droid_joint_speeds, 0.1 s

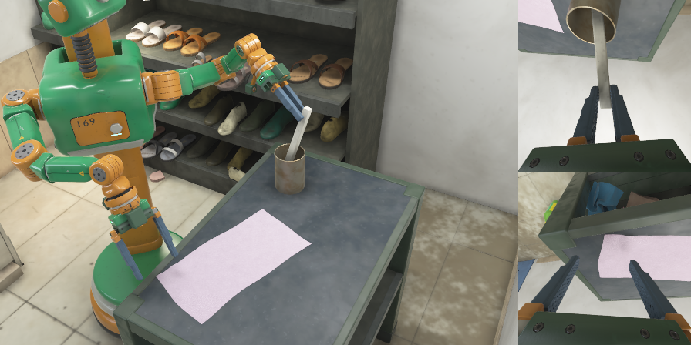R joints 83 -6 -75 56 60 -73 34, 501 86 59, 43 26 -87, -47 88 3, 80. L joints 113 135 -69 124 83 -75 30, 250 498 209, 73 40 -55, -60 76 -24, 17. Torso joints 547. Camera 1278 155 877, -77 17 -62, 25 97 -4

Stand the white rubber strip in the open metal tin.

[0.00, -0.01, 0.00, -0.01, 0.00, 0.00, 0.00, 0.00, 0.02, 0.07, -0.12, 0.05, -0.04, 0.08, 0.00, 0.28, 0.000]
